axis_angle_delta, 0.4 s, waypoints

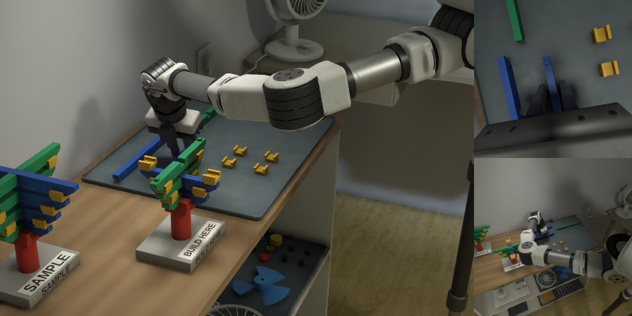R 773 -177 25, -15 -35 -93, -92 39 0, 28. Base. Camera 647 1374 814, 0 -89 -46, -100 -1 1

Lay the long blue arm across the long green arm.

position: 0.0 0.0 0.0; gripper: 0.0
base: 0.0 0.0 0.0
